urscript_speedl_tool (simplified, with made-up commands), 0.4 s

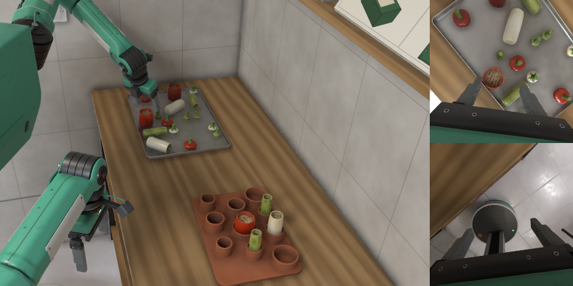R -229 814 753, 0 100 0, -19 0 -98, 110. L -197 898 1512, 17 94 28, 86 0 -51, 73. Base. Camera 1854, 3 57 82, 100 -5 0

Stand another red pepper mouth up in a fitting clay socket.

right: speedl(in_tool([0.001, 0.000, 0.000, 0.00, 0.00, 0.00]), a=5)
right: rq_move(0)
left: speedl(in_tool([0.016, -0.036, 0.008, 0.02, 0.03, -0.06]), a=5)
left: rq_move(85)
set_base([0.000, 0.000, 0.000])
